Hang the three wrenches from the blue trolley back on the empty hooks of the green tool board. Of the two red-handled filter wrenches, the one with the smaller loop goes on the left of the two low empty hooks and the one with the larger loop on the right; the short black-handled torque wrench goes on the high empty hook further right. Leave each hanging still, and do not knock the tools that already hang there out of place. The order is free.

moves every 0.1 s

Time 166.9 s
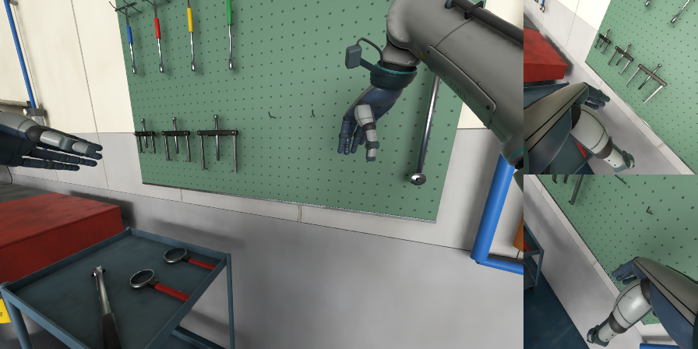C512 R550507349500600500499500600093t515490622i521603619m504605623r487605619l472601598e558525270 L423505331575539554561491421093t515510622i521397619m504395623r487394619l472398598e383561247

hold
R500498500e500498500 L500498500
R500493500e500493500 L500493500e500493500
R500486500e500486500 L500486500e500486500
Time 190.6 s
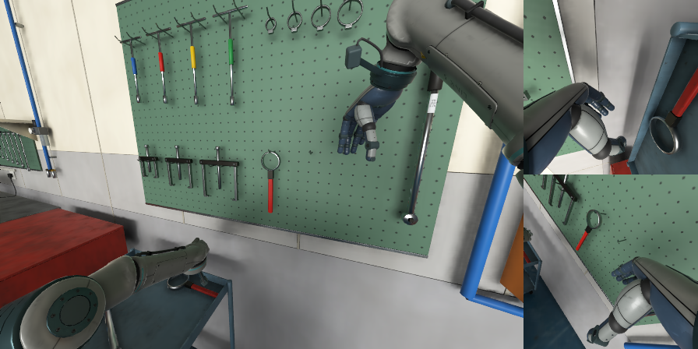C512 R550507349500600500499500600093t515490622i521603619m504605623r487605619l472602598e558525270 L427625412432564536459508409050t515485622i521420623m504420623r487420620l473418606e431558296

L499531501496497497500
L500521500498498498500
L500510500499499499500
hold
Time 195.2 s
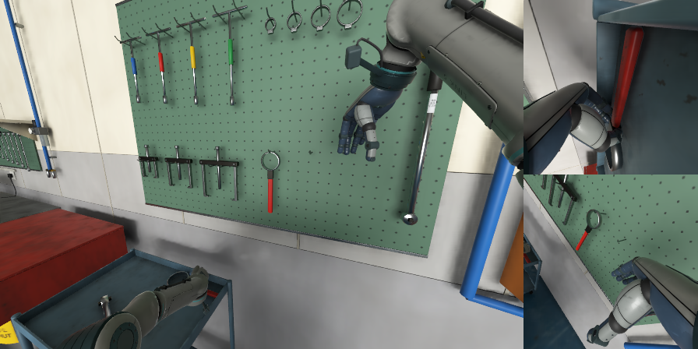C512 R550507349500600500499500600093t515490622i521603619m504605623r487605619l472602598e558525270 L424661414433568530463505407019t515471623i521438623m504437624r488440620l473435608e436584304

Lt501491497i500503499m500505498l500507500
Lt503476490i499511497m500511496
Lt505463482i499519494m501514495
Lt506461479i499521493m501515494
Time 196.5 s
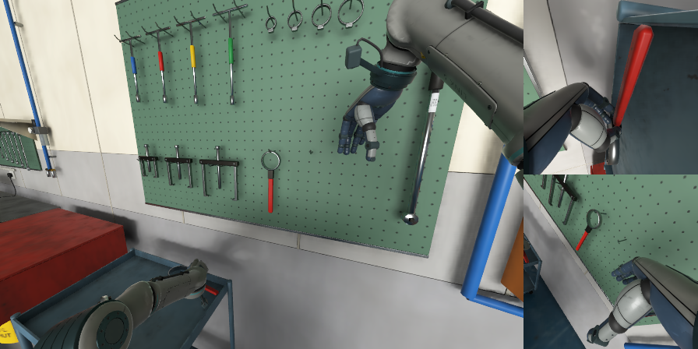C512 R550507349500600500499500600093t515490622i521603619m504605623r487605619l472602598e558525269 L424650414433567533462507408013t514468621i527440622m504439623r488444620l473443608e434574302

L501444494508506505500
L506447492510507506500t508463479i493523491m501515493e485463483
L516451490511509507500e486468482
L527457488512510508500e492473484
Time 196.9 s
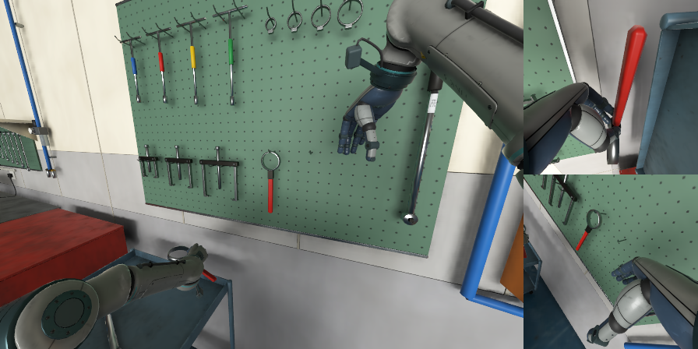C512 R550507349500600500499500600093t515490622i521603619m504605623r487605619l472602598e558525270 L426629412432557547453515413013t514467621i524439623m504439624r488444620l473443608e428558295

L536461486513510508500e498476487
Re501498498 L541466484512510508500e504480489
L543470484512510508500
L544473484513510508500
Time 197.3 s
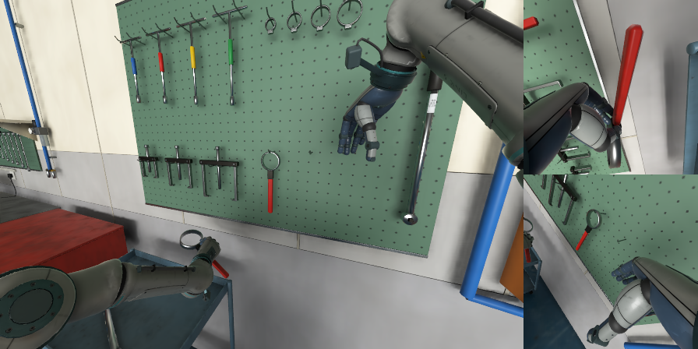C512 R550507349500600500499500600093t515490622i521603619m504605623r487605619l472602598e558525270 L442612407435538566437523426013t515467621i522438623m504440623r488444620l473443608e429548290

L545474485513510507500
L544474485512509507500e515488495
L544473485512509508500e516489495
L544473485512510508500e519489495
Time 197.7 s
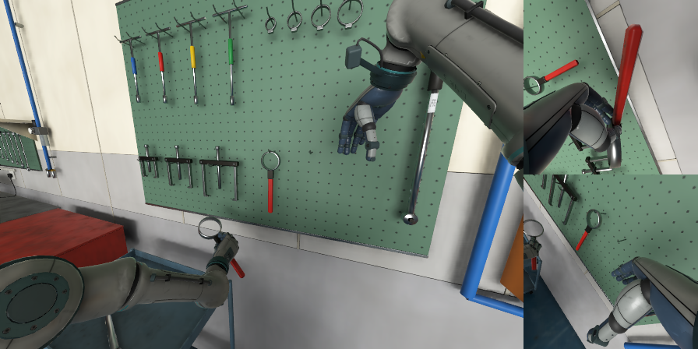C512 R550507349500600500499500600093t515490622i521603619m504605623r487605619l472602598e558525270 L464598399445513582422528444013t516467621i522438623m504440623r488444620l473443608e436542288

L544473485512510508500e520490495
L545473485513510508500e520491495
L544474485513510508500e520493495
Re501500500 L544473485513510508500e520493495
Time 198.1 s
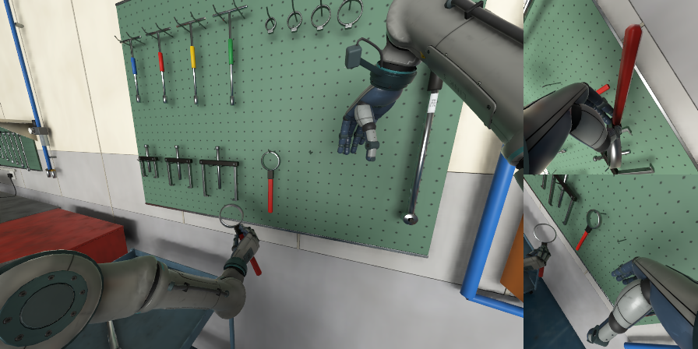C512 R550507349500600500499500600093t515490622i521603619m504605623r487605619l472602598e558525270 L484586393458491590412527462013t516467621i522438623m504440623r488444620l473443608e445538285

L543473486512510507500t506464480i498526490m501513494
L543473486512510507500
L544472485513510508500
L543473486513510508500i501525491m501510495e518497495
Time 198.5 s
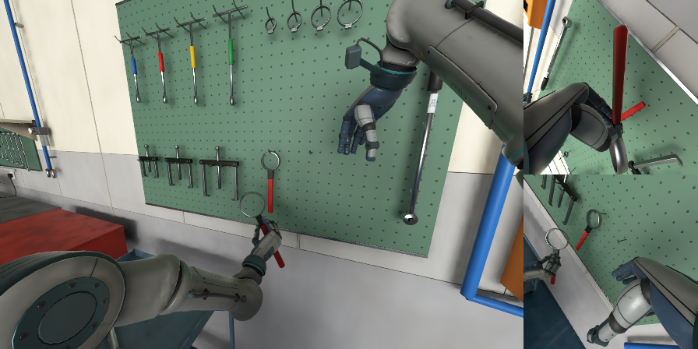C512 R550507349500600500499500600093t515490622i521603619m504605623r487605619l472602598e558525270 L501575388472472592405523478012t518467621i518437623m504443622r488444620l473443608e454536283

L543473486513510508500e516498496
L542472487512510507500t501464480i499526490m501508496e516499495
L542470488512510507500i491526490m501513494e516499495
L539469492512509507500t508464481i491535484m500512497r500507500l500506499e513500497
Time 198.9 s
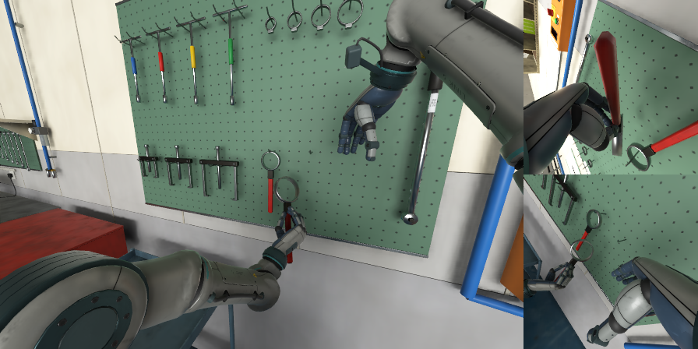C512 R550507349500600500499500600093t515490622i521603619m504605623r487605619l472602598e558525270 L524560381493451587401513499006t513462620i524436623m505446620r488444620l473443608e461535280

L533465497512509507500
L525463504510508507500t510462479i497535484m500508498l500505499
L514462512508507505500
L506466514505505503500t510461477i498534486m501504499
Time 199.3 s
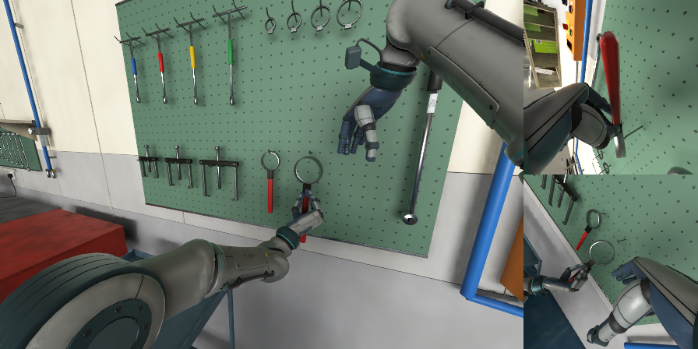C512 R550507349500600500499500600093t515490622i521603619m504605623r487605619l472602598e558525269 L536544383508438578401503512004t514463622i521436623m503451621r488451620l473449606e465536281

L502475512503503503500
L501485508502502502500i499533487m501502499
L501493503
hold
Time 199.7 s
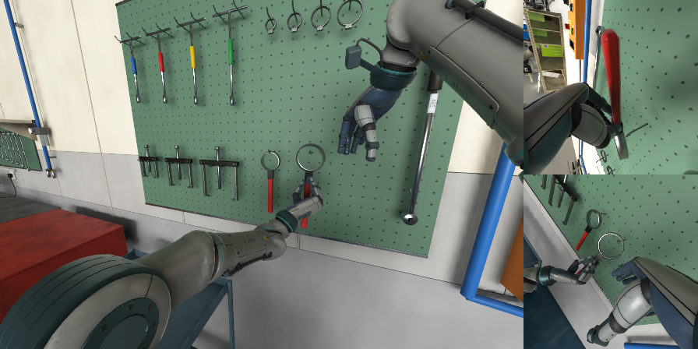C512 R550507349500600500499500600093t515490622i521603619m504605623r487605619l472602598e558525269 L537537386512435575401499515004t516464622i521436623m504452621r488451620l472449606e465537282

Li499532487m501500500
hold
Li499536485m500499501
Lt505463478i498538484
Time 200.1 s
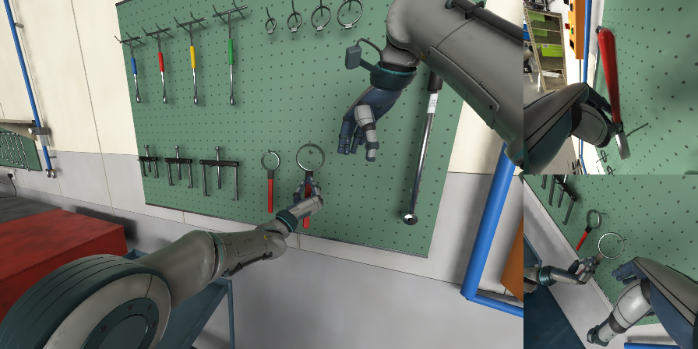C512 R550507349500600500499500600093t515490622i521603619m504605623r487605619l472602598e558525269 L537537386512436575401499515004t517462622i521434623m505452621r488451620l472449606e465537282

L502499503503499498500e499507507
L503498507506499496500i498536485
L504499510507498495500t506463477i498537484e501520518
L506498512507498495500i498538483e504524518
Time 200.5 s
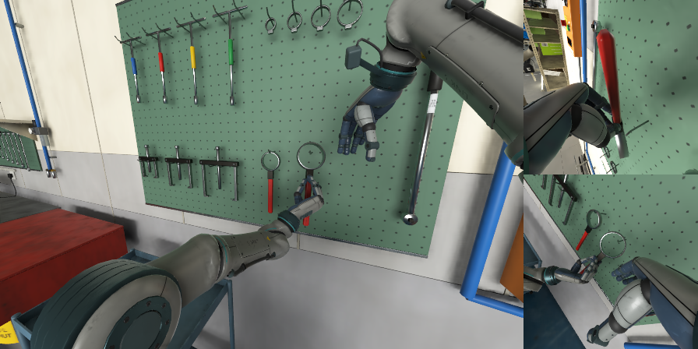C512 R550507349500600500499500600093t515490622i521603619m504605623r487605619l472602598e558525269 L538536389508430571401503514004t516462622i522434623m504451621r488451620l473449606e466543287

L507499516506498496500i498538484e510528518
L510501519505499497500i498535486e512534519
L510504521e510537518
L508507520
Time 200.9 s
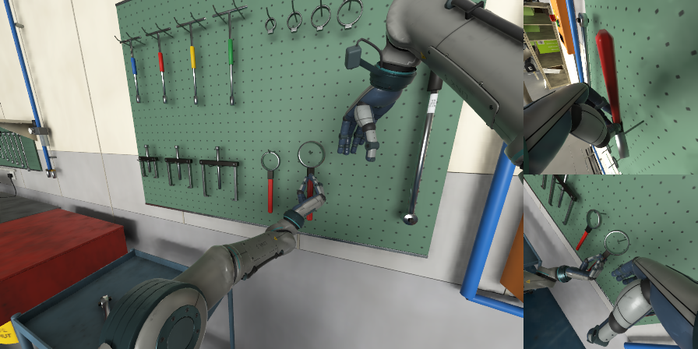C512 R550507349500600500499500600093t515490622i521603619m504605623r487605619l472602598e558525269 L541537397503425566401507512004t516462622i522434623m504451621r488451620l473449606e470557295

L505511513500500500500i498538484m500499501
L502514506
L500514502i498537485
L499512500i498535486
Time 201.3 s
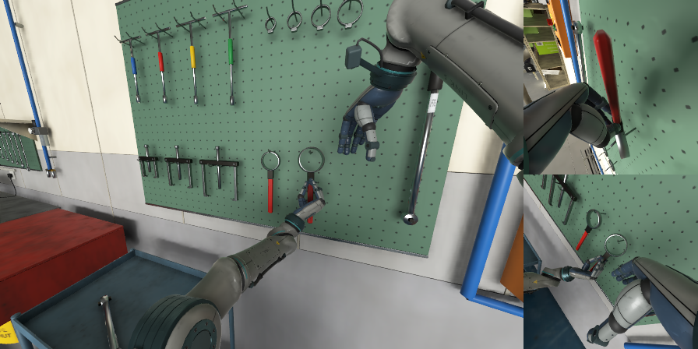C512 R550507349500600500499500600093t515490622i521603619m504605623r487605619l472602598e558525269 L543542401503425566401507512004t516462622i521434623m504452622r488451620l473449606e473565297

L500507499
Li498537485m500498501
Li497538484
Li497537485
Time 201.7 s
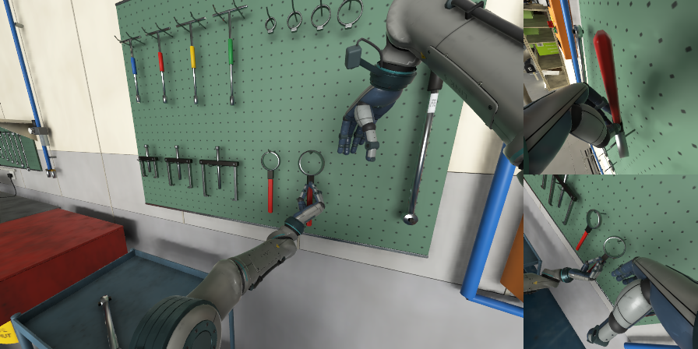C512 R550507349500600500499500600093t515490622i521603619m504605623r487605619l472602598e558525269 L543545401503425566401507512004t515462622i522435623m504451622r488451620l473449606e473566297

hold
hold
L500500500
L500502500
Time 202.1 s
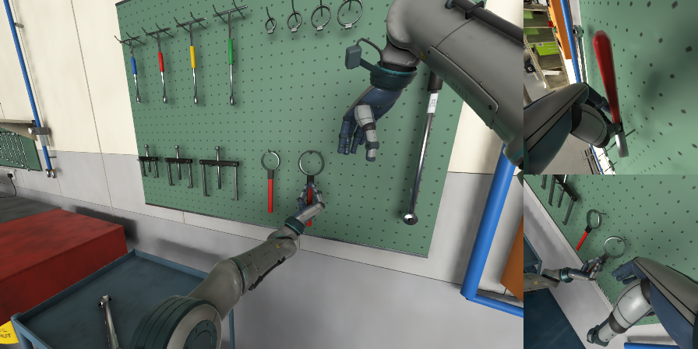C512 R550507349500600500499500600093t515490622i521603619m504605623r487605619l472602598e558525269 L543545401503425566401507512004t515462622i523435623m504451622r488451620l473449606e473566297

L500504500
L500504500
L500504500
L500504500
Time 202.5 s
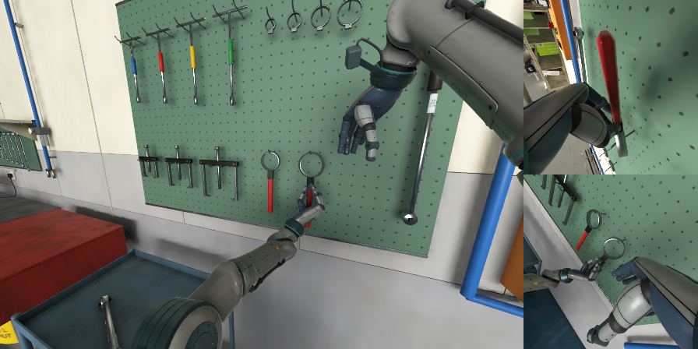C512 R550507349500600500499500600093t515490622i521603619m504605623r487605619l472602598e558525269 L543546401503424565401507512004t515462622i523435623m504451622r488451620l473449606e473567298

L500499500
hold
Lm500497501
hold
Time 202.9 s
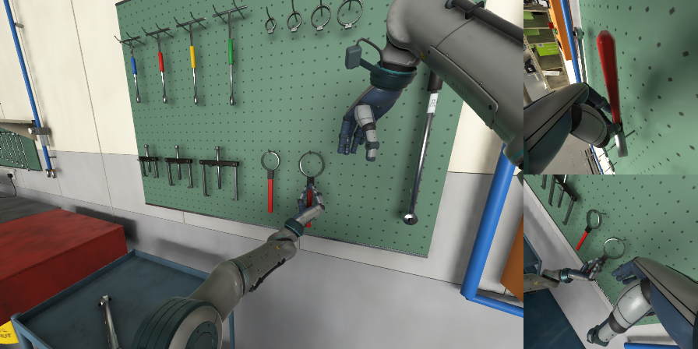C512 R550507349500600500499500600093t515490622i521603619m504605623r487605619l472602598e558525269 L543546401503425566401507512004t515462622i523435623m504451622r488451620l473449606e473566298

hold
Li497535486m500497502
L500500499t506470484i497529490m500498501
Lt502488495i498511497m500499500
L500500500t500501500i500499500r500499500l500499500
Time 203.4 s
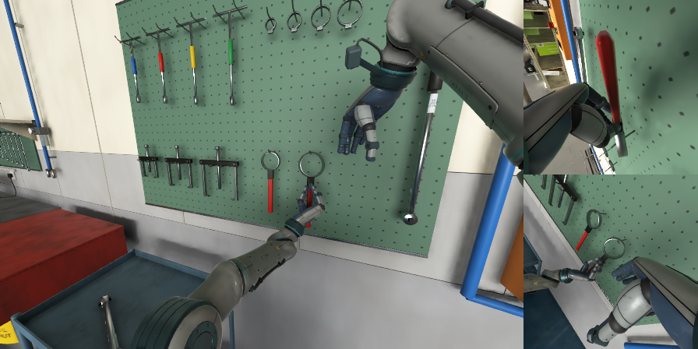C512 R550507349500600500499500600093t515490622i521603619m504605623r487605619l472602598e558525269 L543546401503425566401507512005t515462622i523434623m504450622r488451620l473449606e473566298

Lt500503500i500498500m500497500r500497500l500497501
Lt500505500i500496500m500495500r500493501l499495501
Lt499516499i499487499m500482501r500481500l501484501
Lt500517499i499486499m500480501r500481500l500481501
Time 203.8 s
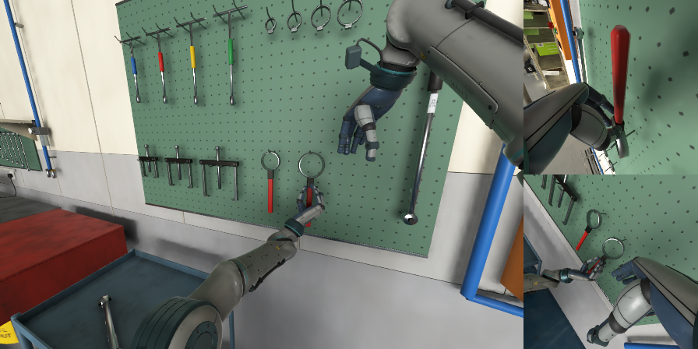C512 R550507349500600500499500600093t515490622i521603619m504605623r487605619l472602598e558525269 L543546401503425566401507512014t515467622i523429623m504446622r487446620l472445607e473566298

Lt500510500i499495500m500486501l500486500
Lt500502500i499505500m500493500r500492499l500492499
Lt500498501i499508500l500496500
hold
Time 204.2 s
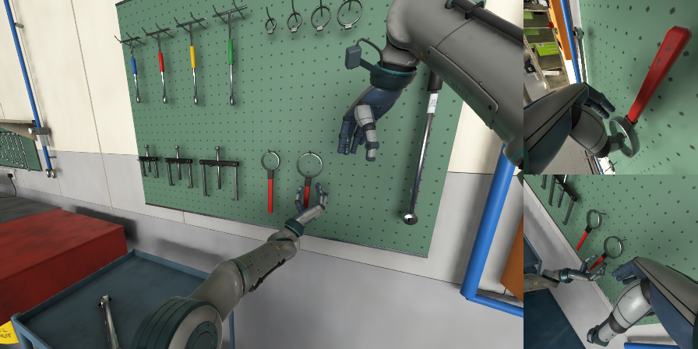C512 R550507349500600500499500600093t515490622i521603619m504605623r487605619l472602598e558525269 L543546401503425566401507512038t515479621i521423623m504428623r487428620l473427608e473566298

hold
L499501499t500505500i500495500m500494500r500495500l500494499
L496505492t500507500i500493500m500493500r500493500l500493499
L493510483e481479498
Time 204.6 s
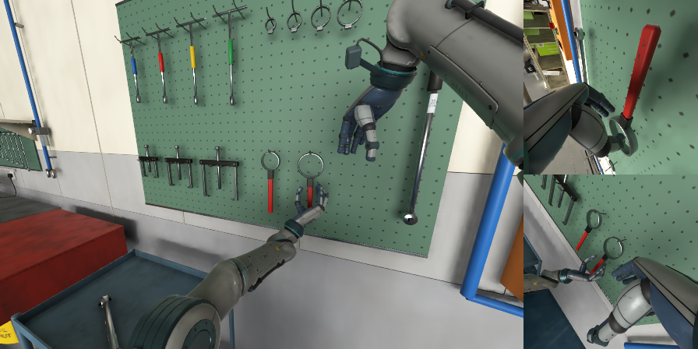C512 R550507349500600500499500600093t515490622i521603619m504605623r487605619l472602598e558525269 L542547399503425566401507512044t515482622i521422623m504422623r487422619l472420607e472564297

L489514473e475474497
L487519466499499499500e477472493
L488527466496498498500e482477493
L490535470492497497500e487485494
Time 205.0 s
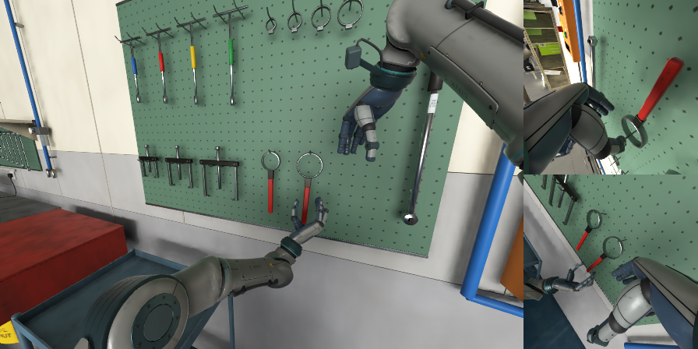C512 R550507349500600500499500600093t515490622i521603619m504605623r487605619l472602598e559525269 L537556386501427568401509511049t515485622i521420623m504420623r487419619l472418606e462553295

L493542478488495496500e497492496
L496546484485494495500
L497543488485494495500
L498540490486494495500
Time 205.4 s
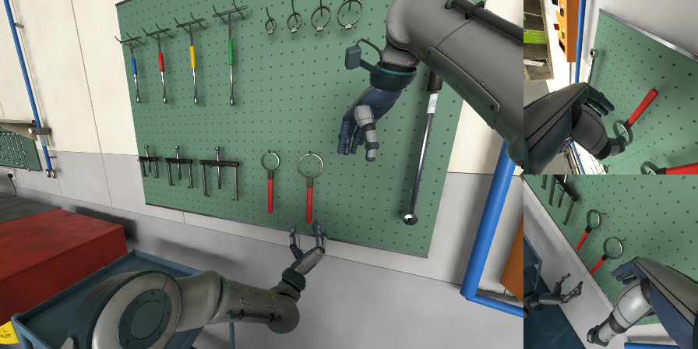C512 R550508349500600500499500600093t515490622i521603619m504605623r487605619l472602598e558525269 L535575378491443581401516500050t515485622i521420623m504420623r487419619l472418606e461552294

L498529493490496496500
L499521495493497497500
L499510497496498498500
L500503499
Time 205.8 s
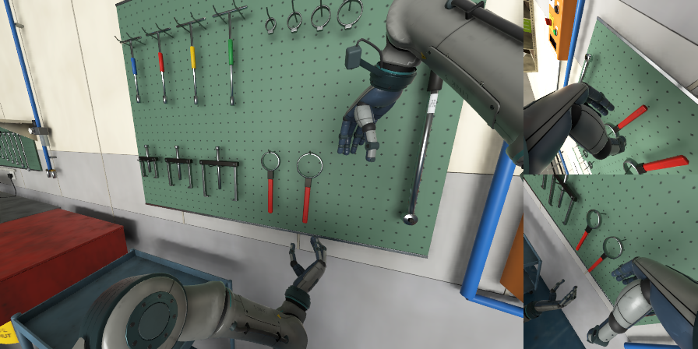C512 R550508349500600500499500600093t515490622i521603619m504605623r487605619l472602598e559525269 L534585376485453587402520494050t515485622i521420623m504420623r487419619l472418606e462554295

hold
hold
L500500500
hold
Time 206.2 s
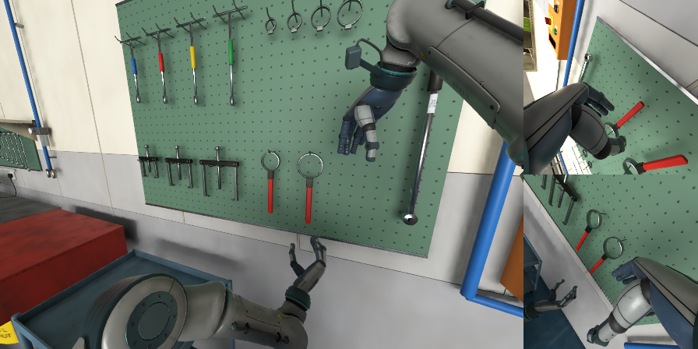C512 R550508349500600500499500600093t515490622i521603619m504605623r487605619l472602598e559525269 L534585376484453587402521493050t515485622i521420623m504420623r487419619l472418606e462554295

hold
L498501501500501501500
L495503504499502501500
L490506508498504501500
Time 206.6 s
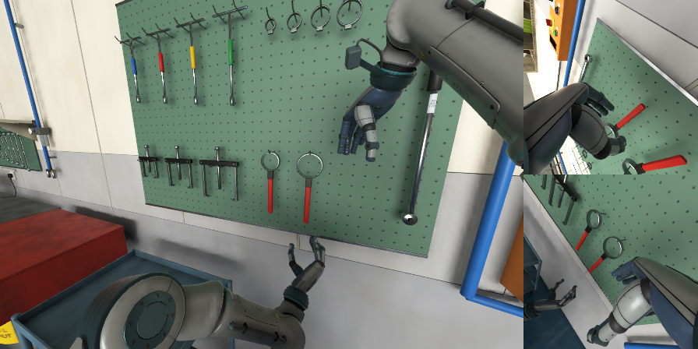C512 R550507349500600500499500600093t515490622i521603619m504605623r487605619l472602598e558525269 L533585377486453587402520494050t515485622i521420623m504420623r487419619l472418606e461553295

L484510511497505502500e492497500
L476513514495506503500e492494498
L470516517493507503500e489493497
L462521519490507503500e487494498
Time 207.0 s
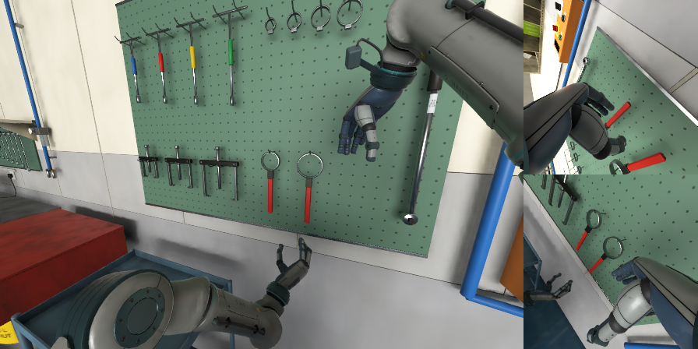C512 R550507349500600500499500600093t515490622i521603619m504605623r487605619l472602598e558525270 L523591383495460591401516502050t515485622i521420623m504420623r487419619l472418606e457551295

L453524520487506504500e485492497
L443527520484505505500e483491496
L432529518481503504500e482490495
L423531515478499503500e482490494
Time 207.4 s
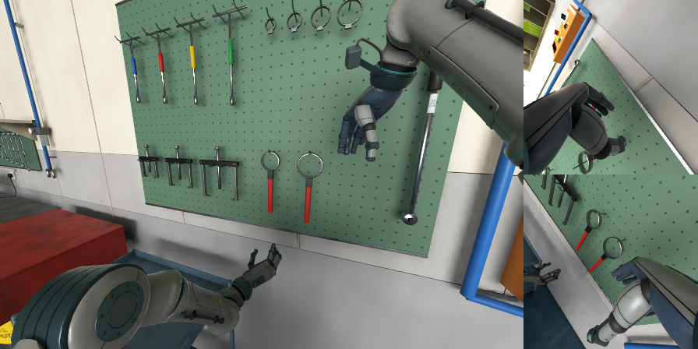C512 R550508349500600500499500600093t515490622i521603619m504605623r487605619l472602598e558525269 L499604391504482598401511506050t515485622i521420623m504420623r487419619l472418606e450548293

L414531511476496502500e481490492
L407531504474492500500e480490491
L401530497473488499500e480489490
L399527489473485497500e481490490
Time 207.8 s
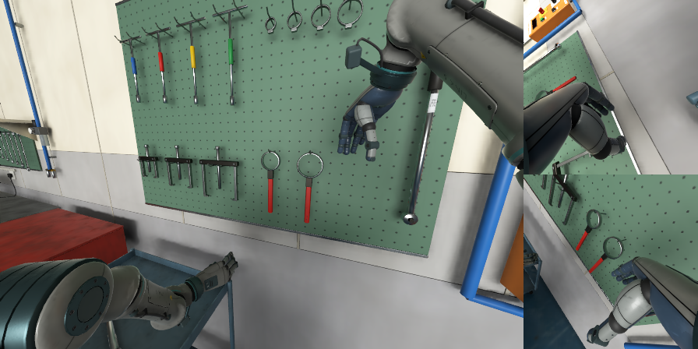C512 R550507349500600500499500600093t515490622i521603619m504605623r487605619l472602598e558525269 L464617393496515599401510495050t515485622i521420623m504420623r487419619l472418606e441543289

L398524480474482495500e482490489
L404520474477480494500e484491489
L408517468478478494500
L416514465481478494500
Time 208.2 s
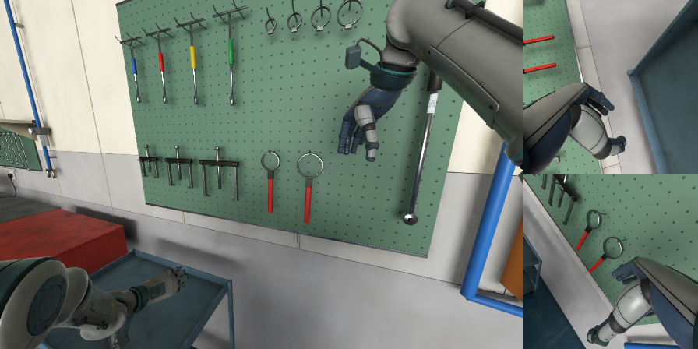C512 R550507349500600500499500600093t515490622i521603619m504605623r487605619l472602598e558525269 L420629383474550583407509465050t515485622i521420623m504420623r487419619l472418606e433540285

L427511463484478494500
L440509465487480495500
L451506469490483495500
L464504475492487496500
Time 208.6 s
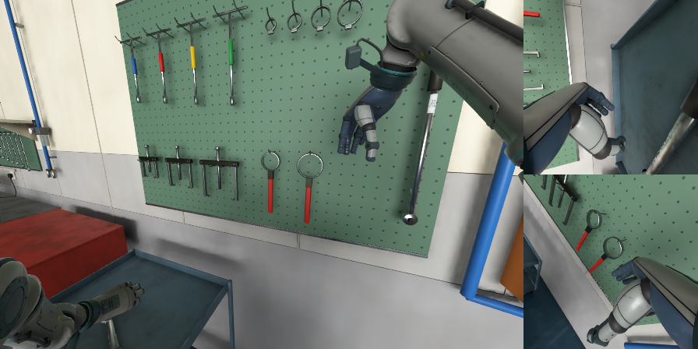C512 R550507349500600500499500600093t515490622i521603619m504605623r487605619l472602598e558525269 L387634364456571556425505434050t515485622i521420623m504420623r487419619l472418606e428538281

L475503482495491498500
L487502491498495499500
L496501497
hold
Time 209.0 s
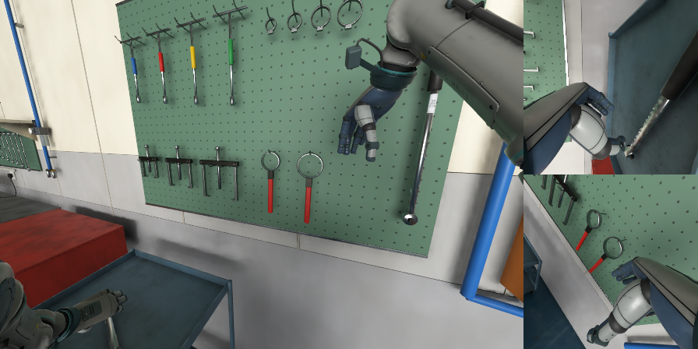C512 R550507349500600500499500600093t515490622i521603619m504605623r487605619l472602598e558525269 L379635359453574548431504427050t515485622i521420623m504420623r487419619l472418606e427538280

hold
hold
Rt507504501i500503499m500501500
Rt534523501i501509496m500510498r500504498
Rt556553489i503523487m500522492r498514493l497504497
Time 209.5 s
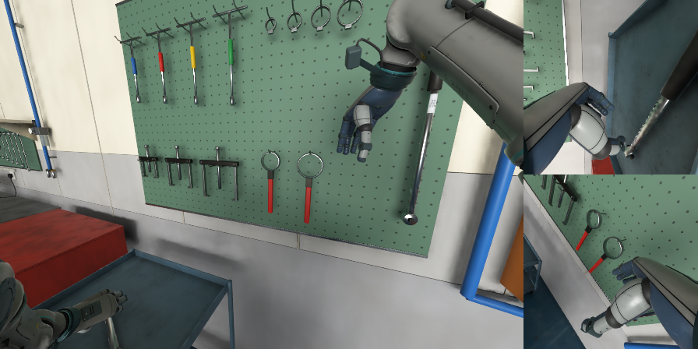C512 R550507349500600500499500600093t538503624i522610616m504612622r487608618l472602598e558525269 L379635359453574548431504427050t515485622i521420623m504420623r487419619l472418606e427538280

Rt550577469i505529479m500531486r497523486l494509493
Rt513585455i504525479m501533477r496528479l491515487
Rt486562463l492514485
Ri501503497m500508492l496505494
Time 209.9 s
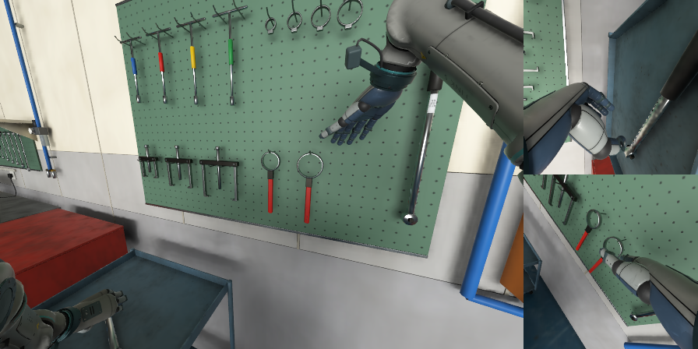C512 R550507349500600500499500600032t567596578i526639594m505648599r483638597l462618584e558525269 L379635359453574548431504427050t515485622i521420623m504420623r487419619l472418606e427538280

Rt489510495i500497503r499505494l498502497
Rt495503499i499484512m500490509r500499500l499500501
Rt501498502i498467515m500473516r501484511l501493506
Rt502496503i498459510m500458515r502464517l503478513
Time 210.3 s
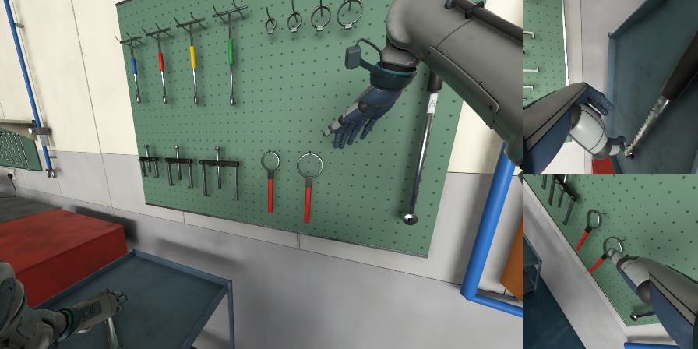C512 R550507349500600500499500600013t559601576i525621607m504636609r483635599l461616586e558525269 L379635359453574548431504427050t515485622i521420623m504420623r487419619l472418606e427538280

Rt505495504i498471504m500461508r503459513l505466512
Ri499486500r502467504l504471506
Rt502498501i499493499m500488499r501482500l503483501
Rm500493499r500491499
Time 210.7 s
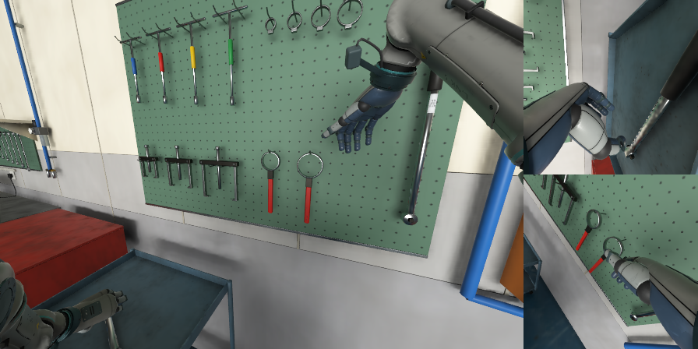C512 R550507349500600500499500600000t564596580i523590610m504596617r486589611l467580598e558525269 L379635359453574548431504427050t515485622i521420623m504420623r487419619l472418606e427538280

Rl501495498
L500506501499500500500
Rl500498499 L500517503
L500528505
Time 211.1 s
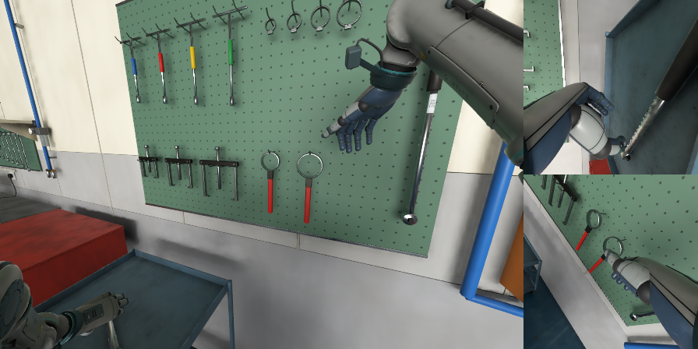C512 R550507349500600500499500600000t564596580i523589610m504592616r486587611l467576596e558525269 L379640360453574548431503427050t515485622i521420623m504420623r487419619l472418606e426540282

L499536506
L499537504e487523513
L500533502e488521510
L501526501
